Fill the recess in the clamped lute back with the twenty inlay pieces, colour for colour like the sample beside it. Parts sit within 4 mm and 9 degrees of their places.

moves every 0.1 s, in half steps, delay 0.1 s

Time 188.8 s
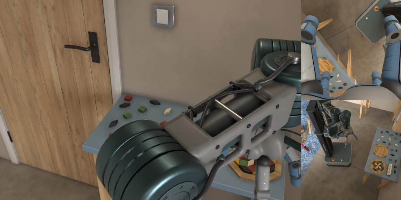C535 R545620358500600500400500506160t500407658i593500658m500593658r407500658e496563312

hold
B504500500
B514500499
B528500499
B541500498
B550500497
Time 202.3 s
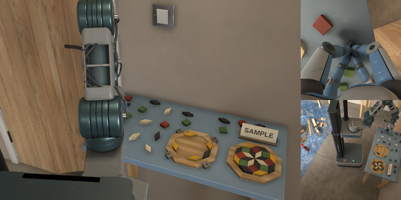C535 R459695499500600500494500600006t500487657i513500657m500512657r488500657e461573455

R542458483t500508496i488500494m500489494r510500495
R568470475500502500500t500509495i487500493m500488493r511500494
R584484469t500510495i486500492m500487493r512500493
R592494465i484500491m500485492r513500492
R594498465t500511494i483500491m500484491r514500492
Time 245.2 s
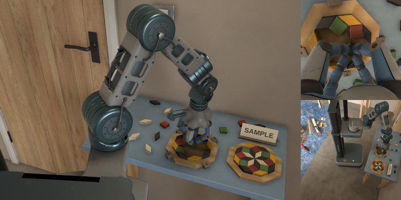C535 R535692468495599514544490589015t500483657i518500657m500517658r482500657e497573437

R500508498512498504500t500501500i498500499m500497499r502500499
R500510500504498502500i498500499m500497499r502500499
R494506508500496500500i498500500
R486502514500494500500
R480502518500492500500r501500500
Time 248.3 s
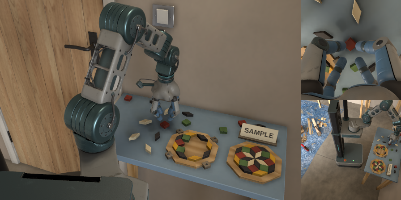C535 R510687497500600500575500566035t500473658i527500657m500527657r473500657e479575451

R500554498
R500532498t500506500i495500500m500496500r505500500
R500516498
Ri495500500m500496500r505500500
Rt500503499i497500499m500497499r503500499
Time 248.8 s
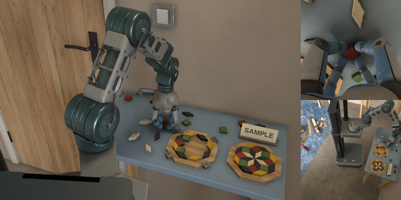C535 R510698496500600500578500563028t500477658i524500657m500524657r476500657e482580456

Rt500505497i493500497m500493497r507500497
Rt500508496i489500495m500489495r511500495
Ri489500495m500489495
R500498500m500489495r510500495
R500484500
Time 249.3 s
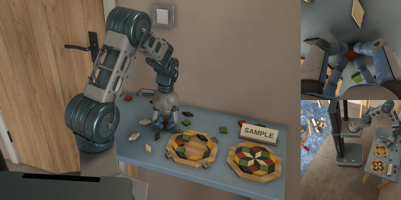C535 R510698496500600500578500563023t500480657i521500657m500522657r479500657e482580456

R502468498500502500500
R514456486500506500500
R528454472500512500500
R541462457500514500500
R549476447498514500500
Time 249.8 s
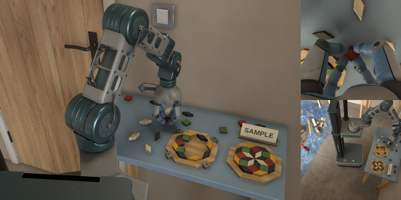C535 R513689493500600501580499559023t500480657i521500657m500522656r479500656e481575450

R555488443498514500500
R557496441500516500500
R555498439500516500500e524498476
R555500439498514500500e524502480
R551504445498514500500
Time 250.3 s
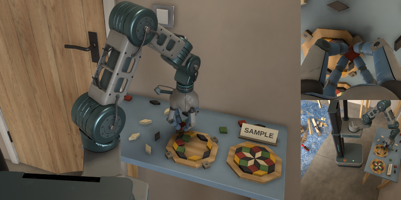C535 R527686478500600500588500547023t500480657i521500657m500522656r479500656e487572443

R549510449500514500500
R534516464500514500500
R518518480500514500500
R506512494
hold
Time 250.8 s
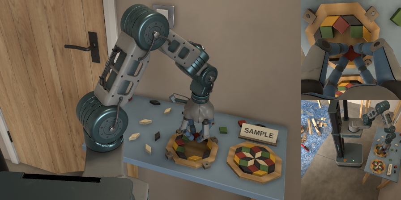C535 R538689467500600500593500536023t500480657i521500657m500522656r479500656e494574439

hold
R500500500
R500504500t500505498i491500496m500491496r509500496
R498518500500504500500t500504499i493500497m500493497r506500498
R496530500500506500500t500503499i494500497m500494498r505500498
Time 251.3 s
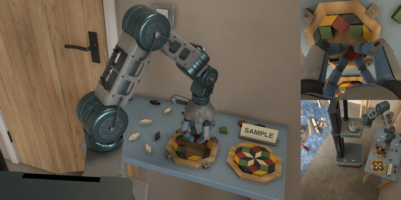C535 R538690467500600500594500535023t500480657i521500657m500522656r479500656e494574440

R496532500t500502499i495500498m500496498r504500498
R500524500500502500500i497500499m500497499r503500499
R500512500t500501500i499500500m500499500r501500500
Rt500499500i501500500m500501500r499500500
Rt500497500i503500500m500503500r497500500
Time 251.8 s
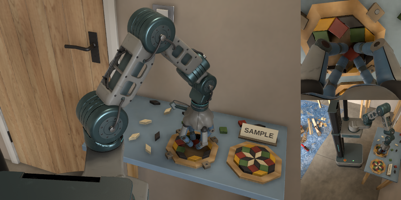C535 R538696467500600500595500532024t500479657i522500657m500523657r478500657e497577442

Rt500497500
Rr498500500
Rt500497500i502500500r498500500
hold
R500498500t500505500i496500500m500495500r504500500
R500486498504500498500t500504500m500491500
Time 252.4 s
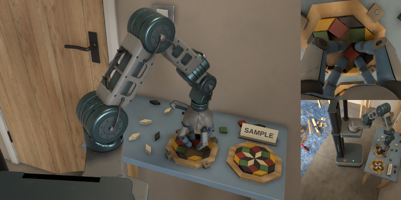C535 R537696467500600500595500532032t500474657i525500657m500525657r475500657e497577442

R500474498510498494500t500505500m500496500
R500478496516498492500t500505500i496500500m500496500r504500500
R500490496522498490500i496500500m500497500r504500500
R500500496522498490500t500503500i496500500r504500500
R500504496518498492500t500502499i497500499m500497499r503500499
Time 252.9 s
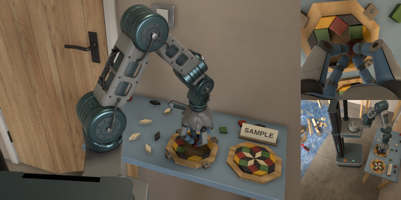C535 R538692466507599513594489533016t500483657i519500657m500518657r481500657e493573436

R500508498510498496500t500501500i498500500m500499500r502500500
R500510500504498498500t500502499i498500499m500498499r502500499
R500506510502496500500
R500504520500494500500t500499501i500500501m500501501r500500501
R500502524500492500500m500501501
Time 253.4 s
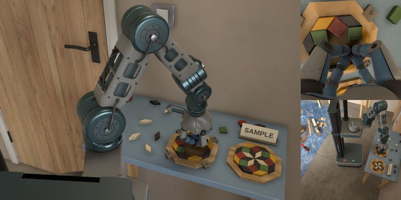C535 R538694467509598520593484534011t500486656i516500656m500515656r484500656e493572434

R500502526500492500500t500497502
R502502526
R504502524500498500500
R502504516t500498501
hold
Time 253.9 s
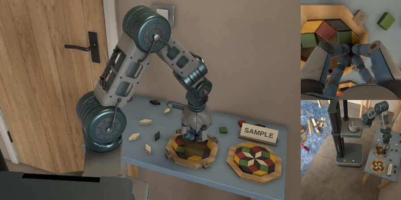C535 R538694473508598520591484539013t500484657i517500658m500516657r484500657e494574437

Rt500497501r499500500
hold
R498500502r499500501
R498488498
R502476496t500494500i506500500m500506500r492500501
R522466506496506504500t500491500i510500500m500511500r489500500
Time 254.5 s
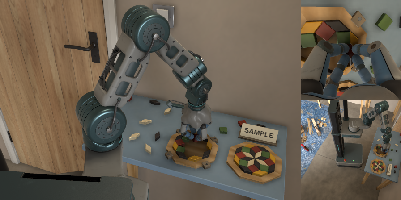C535 R538692474508598520591484539016t500481658i517500658m500517657r483500658e494573437

R542464517492512506500t500493499r491500499
R558478527490514506500m500506500
R562490531490514506500m500502500
R566498531488516506500
R566500533490516506500
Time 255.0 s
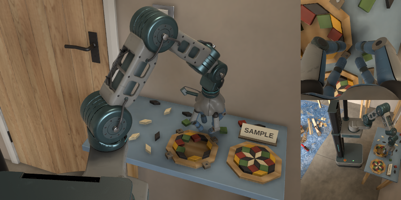C535 R551686479505599512595492529035t500473657i526500658m500527657r473500657e499575440

R566500533490516506500
R564500531490514504500
R548506523490514504500
R528508516492514502500
R512504508494508500500
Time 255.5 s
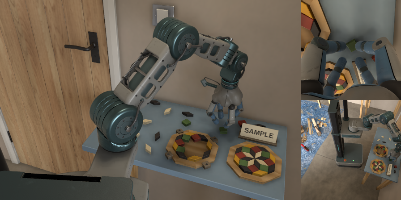C535 R566687486500600501599500516035t500473657i526500658m500527657r473500657e514585448

R502502502498502500500
R500500500
hold
R502504500
R502530500500498500500
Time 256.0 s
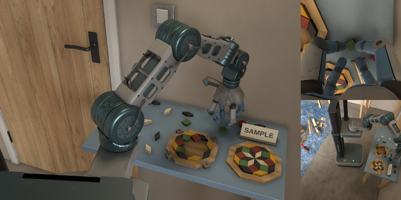C535 R567687487500600500599500514035t500473657i526500658m500527657r473500657e515587450

R504554500
R502552500500498500500
R500534500t500504500i495500499m500495500r504500500
R498516500
R500506500t500504500m500495500r504500500
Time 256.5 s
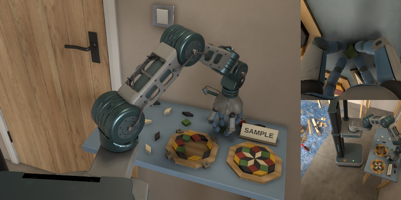C535 R567697487500600500599500515031t500475657i524500657m500525657r474500657e519592452

Rt500501500m500498500r501500500
Rt500503499i494500498m500494498r506500498
R500500500t500506497i490500496m500490495r510500496
Rt500507497i489500495m500489494r511500495
R500498500
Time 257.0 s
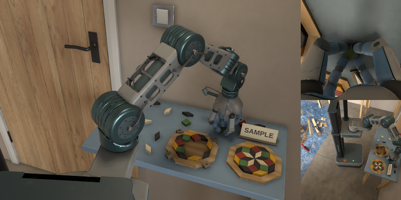C535 R568698487500600500599500515024t500478657i520500657m500521657r478500657e519592452

R500484500
R498468498500502500500
R484456486500512500500
R468454472500526500500
R447462455500532500500
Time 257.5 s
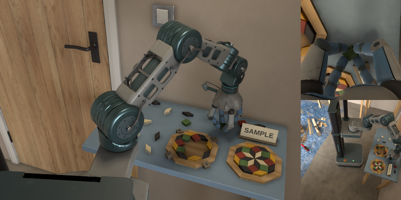C535 R565691485500600500600500509023t500478657i520500656m500521656r478500657e516589450

R431474441500534500500
R421486433498534500500
R421496433498532502500
R429504441498532502500
R443510451500534502500
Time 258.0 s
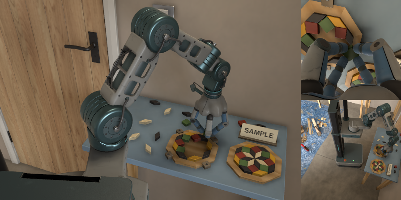C535 R547686469501600500597499478023t500478657i520500656m500521656r478500657e500576441

R462516468500530502500
R480518482498524500500
R492512494498514500500
R498504498
hold
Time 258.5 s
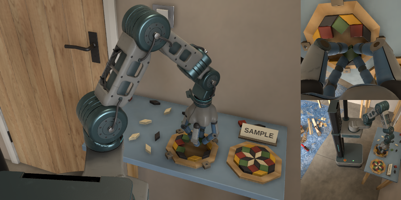C535 R539689463501600500591499458023t500478657i520500656m500521656r478500657e494573438

hold
R500518502500486502500t500505498i492500496m500493497r509500496
R500534502500476502500t500504498i494499497m500495498r506499497e512518510
R500534502500482500500t500503499i495499498m500496499r505499498e510518510
R498522502t500502499i497500498m500498499r503500498
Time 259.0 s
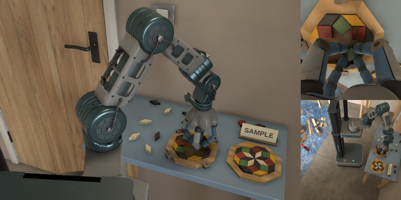C535 R539694463499600500595501467024t500478657i520500656m500521657r478500657e496575439

R500512500t500501500i499500500m500499500r501500500
Rt500499500i501500500m500501500r499500500
Rt500497500i502500500m500502500r498500500
hold
Rt500499500
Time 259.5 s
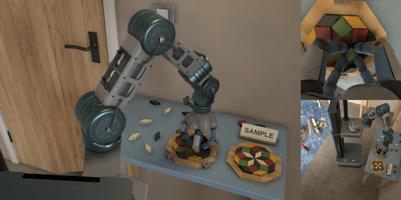C535 R539696463500600500595500469028t500476657i522500657m500523657r476500657e497577440

R500496500t500503501i497500501m500496501r504500501
R498484498502502496500i497500501r503500501
R498476498504504490500t500504500i497500500m500496500r504500500
R496480498506510484500t500500499i495500500m500495500r506500500
R494490498508512478500t500502499i498500499m500497499r503500499
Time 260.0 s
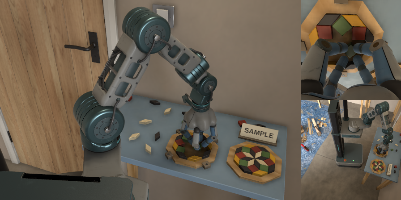C535 R539693463505600502594496466022t500479657i520500657m500520658r479500657e494575439

R496498498510512478500i498500499m500497499r502500499
R496502498510510482500t500504501i498500500m500499500r502500500
R498508498506506490500
R500510500t500500499i499500500m500498500r501500500
R508508508500498498500t500501499i497500499m500496499r504500499
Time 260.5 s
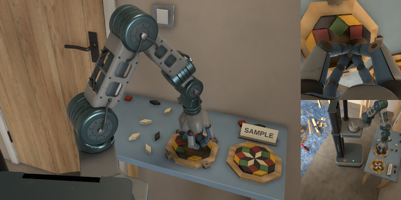C535 R539693463520598508589485458016t500482658i517500657m500517658r483500657e487573436

R516502514500494498500t500502500i500500501m500501500r501500500
R518500518500492500500
R518502518500492500500i501500501m500502501r499500501
R520502516500494500500
R518502512
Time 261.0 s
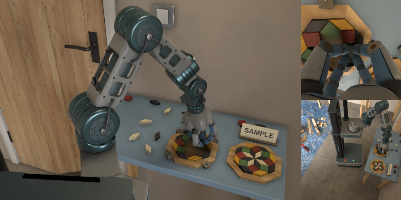C535 R543694466520598509591484463014t500484657i516500658m500517658r484500657e489574438

R512502508
hold
hold
hold
R500488500
R500472500500498500500t500495501i506500500m500506500r494500500
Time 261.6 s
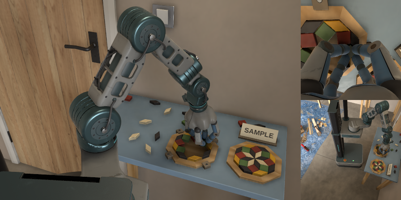C535 R544694468520598509592485463014t500484657i516500658m500517658r483500658e491575439

R506454504496488506500t500482501i518500500m500517500r482500500
R518440514492478510500t500474500i529500500m500528500r472500500
R540440531490474514500t500471500i535500500m500535500r465500500
R559446547490472516500t500465499i537500499m500538499r463500499
R571464555490470516500t500473499
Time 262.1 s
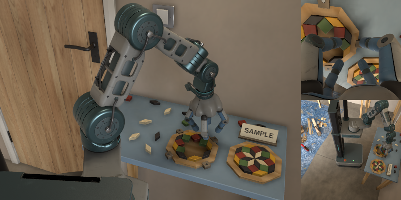C535 R548681471513599506596489476066t500457658i543500658m500543659r457500658e491572438

R577482559492470516500i515500499
R579498561492470516500
R577510561494470516500
R567524555496470516500
R555534541498470516500
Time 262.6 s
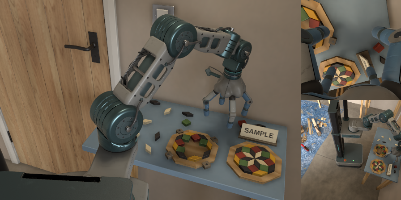C535 R568677486497600500600503504119t500431657i569500657m500569657r431500657e515585448

R534536526498474514500
R516530510500480512500
R504516504502488506500
R502504500502496502500
hold
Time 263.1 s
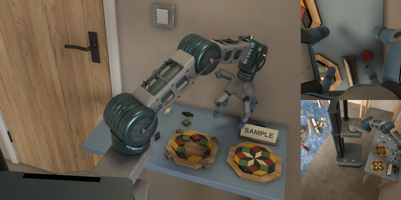C535 R575684492486599496596515524120t500431657i569500657m500569657r431500657e531599452

R502500498500500500500
hold
R500500500
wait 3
R500500502
hold
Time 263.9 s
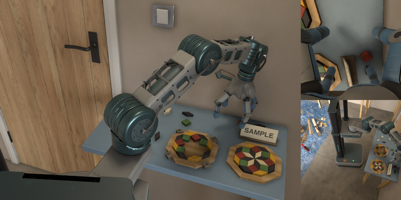C535 R576684492486599496596515525120t500431657i569500657m500569657r431500657e531599452

hold
hold
R500526502
R502550502
R500548502
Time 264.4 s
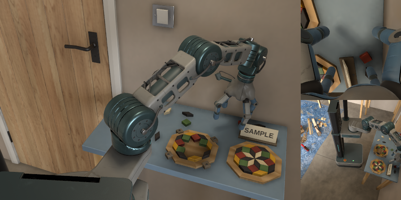C535 R576688493486599496596515525120t500431657i569500657m500569657r431500657e531600452

R500528500
R496512500
R494504500
R484502498
R472502498
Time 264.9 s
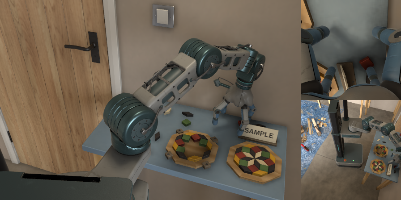C535 R575693493486599496596514525121t500431657i569500657m500571657r431500657e532603453

R450502501m500498501
R438502499
R444502499m500497501
R460502499m500496501
R480502498
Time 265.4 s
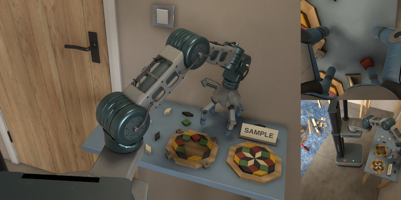C535 R563693493487599497596514525122t500431657i569500657m500571657r431500657e523596454

R492502498
Rm500496500
hold
R500498500
R502482500
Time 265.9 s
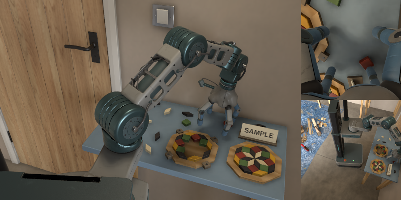C535 R561693492487599496596514525119t500431657i569500657m500569657r431500657e521594454

R504466500m500498501
R508466500500502498500m500501500
R512476502500506496500t500507500i494500500m500494500r507500500
R516486506502506494500t500513500i487500500m500489500r513500500
R520492506502506494500t500512500m500488500r513500500
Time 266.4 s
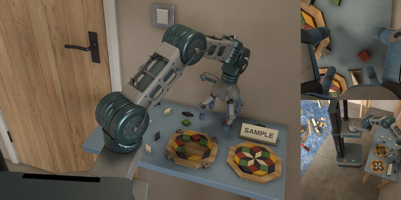C535 R563687493488599497597512522111t500435657i566500657m500565658r434500657e520592453

R522496506500506494500t500512500i488500500m500488500r512500500
R522500508500506494500t500512500i488500500m500488500r512500500
R522500508502504492500t500512500i488500500m500488500r512500500
R522500508502504492500t500512500i488500500m500488500r512500500
R522500508502506492500t500512500i488500500m500487500r512500500
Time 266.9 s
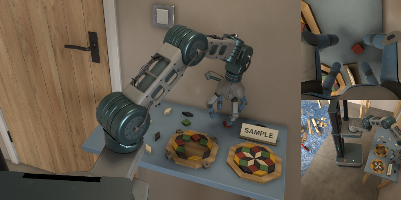C535 R569686495494600498598506518073t500455657i547500657m500546658r453500657e521593453

R522502508502506494500t500512500i488500500m500487500r512500500
R520504506502506494500t500512500i488500500m500487500r512500500
R518506506502506494500t500505500i489500500m500494500r511500500
R510504504t500504500i495500500m500494500r505500500
R504502502500500498500t500501500i499500500m500498500r501500500
